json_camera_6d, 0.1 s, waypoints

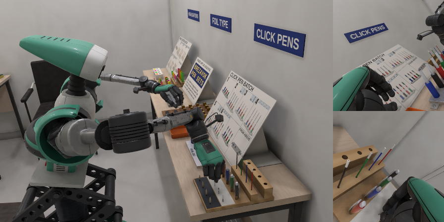R 164 228 953, 8 92 39, 46 32 -83, 0, tips 15 36 124, 16 53 126, 6 44 71, -10 40 63, -21 40 57. L 49 -32 1343, 57 81 -13, -57 51 65, 8, tips 15 -35 125, 21 -58 125, 4 -59 126, -12 -59 122, -28 -61 110. Base. Camera 1446, -8 -91 -40
{"right": {"position": [0.164, 0.228, 0.953], "rotation": [0.885, -0.245, 0.396, 0.459, 0.315, -0.830], "gripper": 0.000, "thumb": [0.015, 0.036, 0.124], "index": [0.016, 0.053, 0.126], "middle": [0.006, 0.044, 0.071], "ring": [-0.010, 0.040, 0.063], "little": [-0.021, 0.040, 0.057]}, "left": {"position": [0.049, -0.032, 1.343], "rotation": [-0.590, 0.295, -0.752, -0.571, 0.507, 0.646], "gripper": 0.008, "thumb": [0.015, -0.035, 0.125], "index": [0.021, -0.058, 0.125], "middle": [0.004, -0.059, 0.126], "ring": [-0.012, -0.059, 0.122], "little": [-0.028, -0.061, 0.110]}, "base": [0.000, 0.000, 0.000]}

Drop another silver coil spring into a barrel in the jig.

{"right": {"position": [0.159, 0.175, 0.932], "rotation": [0.885, -0.246, 0.395, 0.459, 0.319, -0.829], "gripper": 0.000, "thumb": [0.015, 0.038, 0.123], "index": [0.016, 0.051, 0.126], "middle": [0.006, 0.044, 0.071], "ring": [-0.010, 0.040, 0.063], "little": [-0.021, 0.040, 0.057]}, "left": {"position": [0.049, -0.032, 1.343], "rotation": [-0.590, 0.297, -0.751, -0.573, 0.502, 0.648], "gripper": 0.008, "thumb": [0.015, -0.035, 0.125], "index": [0.021, -0.058, 0.126], "middle": [0.004, -0.059, 0.126], "ring": [-0.012, -0.059, 0.122], "little": [-0.028, -0.061, 0.110]}, "base": [0.000, 0.000, 0.001]}
